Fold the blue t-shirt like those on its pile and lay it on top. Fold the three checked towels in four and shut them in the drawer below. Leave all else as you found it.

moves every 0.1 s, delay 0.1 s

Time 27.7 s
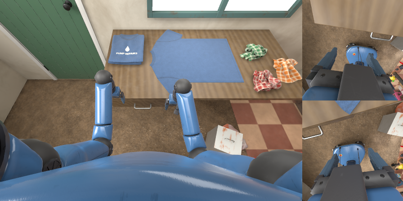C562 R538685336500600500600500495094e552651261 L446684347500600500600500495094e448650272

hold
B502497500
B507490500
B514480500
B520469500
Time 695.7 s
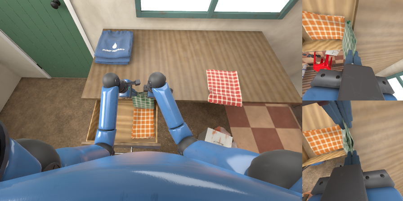C562 R500673354485595528503473596005e542647271 L478674355535590525503472596006e450651266

hold
hold
hold
hold
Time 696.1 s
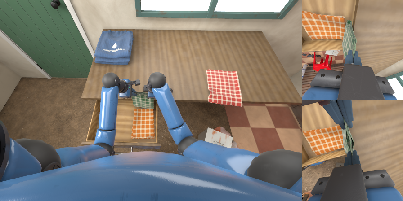C562 R500673354485595528503473596005e542647271 L478674355535590525503472596006e450651266

hold
hold
hold
hold
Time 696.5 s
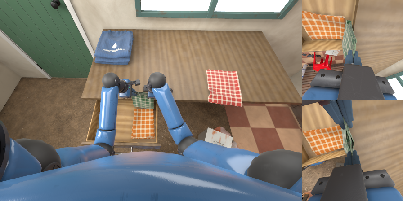C562 R500673354485595528503473596005e542647271 L478674355535590525503472596006e450651266

hold
hold
hold
hold
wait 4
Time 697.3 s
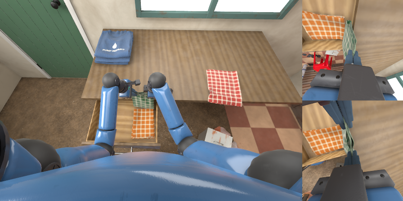C562 R500673354485595528503473596005e542647271 L478674355535590525503472596006e450651266

hold
hold
hold
hold
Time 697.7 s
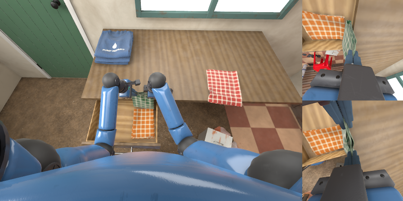C562 R500673354485595528503473596005e542647271 L478674355535590525503472596006e450651266

hold
hold
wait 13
R500504499 L500505499
R500509498 L500509499
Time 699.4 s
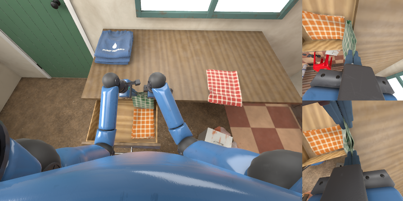C562 R500674354485595528503472596005e542648271 L478674355535590525503472596006e450651266

R500511497 L499511498
R500510496 L499510496
R500509493 L500509493
R499509490 L500508489
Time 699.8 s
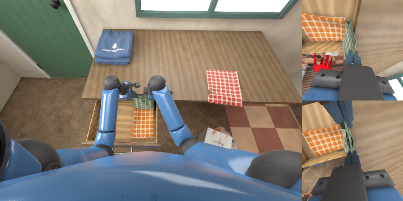C562 R500678352486595528503473596005e543649268 L477679353535590525503472596006e449652263

R499508486 L500507486
R500508483 L500508484
R500509483 L500509483
R500510483499500500500 L499510483499500500500
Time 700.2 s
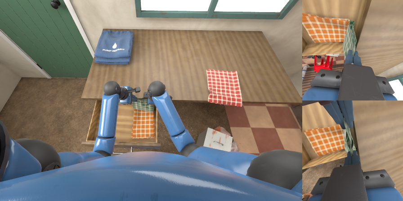C562 R499682346486595528503472596005e545650262 L477683347535590525503472596006e449653255

R499511484 L499512484
R499513484498500500500 L500513484498500500500
R500514484 L500513483
R500514484498500501500 L500513484499500500500
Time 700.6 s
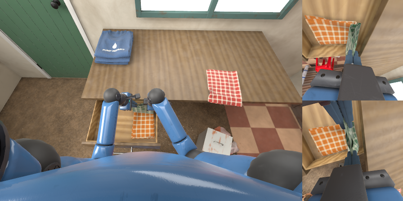C562 R499688339486595526503474597005e548652257 L477688340535591523503474597006e448653248

R500514483498500501500 L499514484498500500500
R499514483498500500500 L499515483
R499516484498500500500 L500516483498500500500
R500516484498500500500 L500516484498500500500
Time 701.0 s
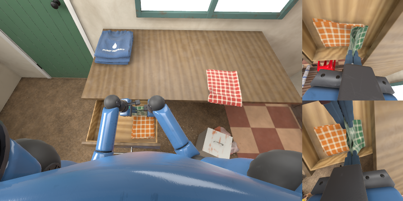C562 R499694332485596524503476597005e551652251 L477695333535591521503476597006e447652241

R500516484497500500500 L499516485498500500500
R499516485 L499516485498500500500
R500516485497500500500 L500517485497500501500
R500516485 L500516486
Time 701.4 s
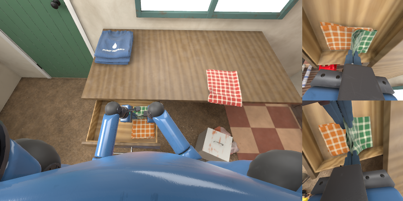C562 R499701325485597521503480598005e553653247 L476702326535592518504480598006e446652236

R499516486497500500500 L499516486497500500500
R500516486497500500500 L499515486497500500500
R500515487497500501500 L500514487497500500500
R500514488497500501500 L500515487497500500500
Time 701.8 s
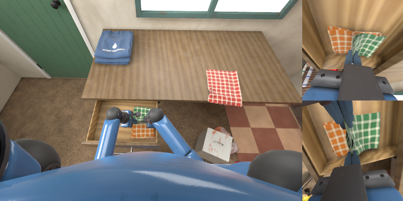C562 R499709319485597517503484599005e555653244 L476709320534593514504484599006e446651232

R499513489497500500500 L500514489497500500500
R499513489497500500500 L500513490497500500500
R500513490497500500500 L500513490497500500500
R500512491497500500500 L499512490498500500500
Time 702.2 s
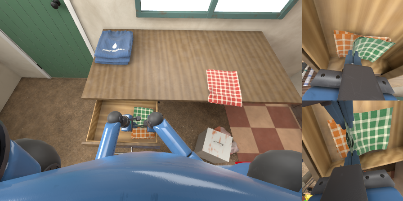C562 R498715314485598513504488599005e556653243 L476715315535593510504488599006e445651231

R500511492497500500500 L499511491498500500500
R500510493497500500500 L500510493498500500500
R500509493 L500509494498500500500
R499507495498500500500 L500508494498500500500
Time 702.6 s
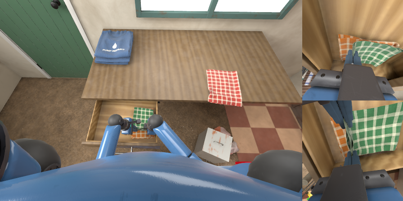C562 R498719311485598509504492600005e556653243 L476720312534594507504491600006e445651230

R500505497
L500501499
hold
hold
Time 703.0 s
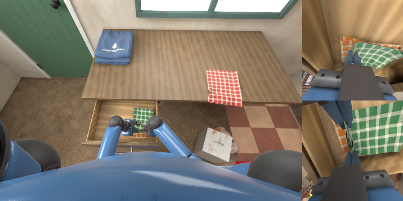C562 R498721310485599507504493600005e556653243 L476722310534594506504493600006e445651230

hold
hold
R500499500
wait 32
R500499500500500500510 L500499500499500500510
R500499499499500500508 L500499499499500500507
R500499499 L500499499499500500500
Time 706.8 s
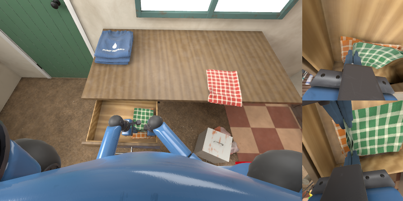C562 R498721309485599507504493600005e556653243 L476722310534594505503493600006e445651230

R500499499499500500514 L500499498499500500513
R500498498498500500500 L500498498498500500500
R500498498498500500513 L500498497498500500509
R499498497498500501500 L500498497498500500500
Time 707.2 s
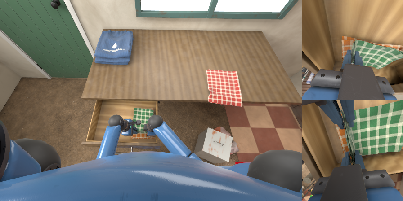C562 R498720309485599505504496600026e556653243 L476721310534594503504496600013e445651230

R499498496498500501506 L500498495498500500519
R500497495498500500500 L500497495498500500500
R500497495498500500504 L500497495498500500504
R500497495 L500497495
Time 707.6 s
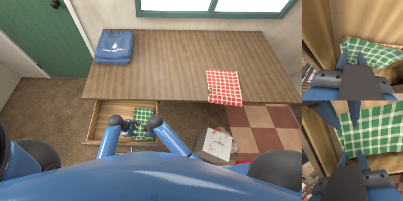C562 R498719307484599502504499600036e556653243 L476720308534594500503499600036e445651230

R500497495499500500500 L500497495499500500500
R500497494 L500497495
R500496494 L500496495
R500495494 L500495495
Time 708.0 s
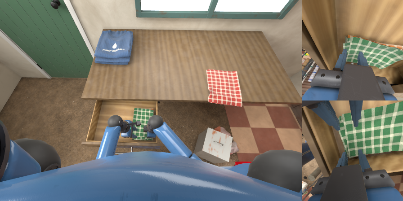C562 R498718304484599501504500600036e557653242 L476719305534594499503500600036e445650228

R500494495 L500494495
R500493497 L500493496
R500491498501500500500 L500491497501500500500
R500488498 L500488498
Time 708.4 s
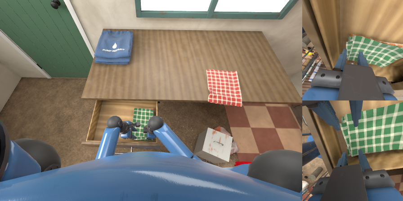C562 R498715303484599502504499600036e558653241 L476715304534594500504499600036e444650225

R500486498502500500503 L500485499502500500503
R500484500503500499500 L500484500503500500500
R500483501503500499500 L500484501503500500500
R500483503503500500500 L500484503503500500500
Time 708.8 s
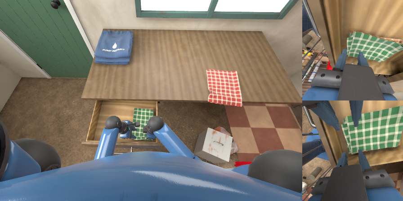C562 R498708303485599505504495600036e559653240 L476709304534594503503495600039e444649223

R500484506503500500500 L500483506504500500500
R501483509504500500500 L500482509504500500500
R500482511504500500500 L500482511503500500500
R500481513504500500500 L501482513504500500500
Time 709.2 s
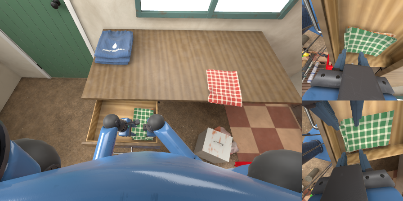C562 R498700306485598511504490599039e559653240 L476701307534594508504490599039e444649223

R500482513504500500500 L501483513504500500500
R500489508 L500489508
L500496503
hold
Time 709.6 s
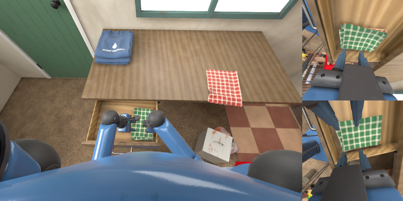C562 R498695310485598514504486599039e558653241 L476696311534593512503486599039e444649225

R500500500 L500500500
hold
B500495500
B500487499
B500478499
